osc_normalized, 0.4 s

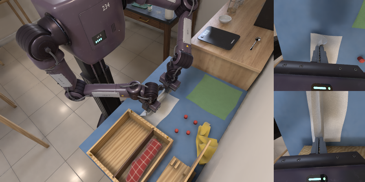R 326 10 73, -13 0 -99, 99 1 -13, 2. L 333 183 73, -14 -1 -99, 99 0 -14, 2. Base. Camera 647 -332 901, -45 39 -80, 75 65 -10

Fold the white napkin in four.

[0.155, -0.009, -0.152, 0.003, 0.033, 0.002, 1.00, 0.156, -0.006, -0.158, 0.001, 0.036, 0.002, 0.93, 0.000, 0.000, 0.000]
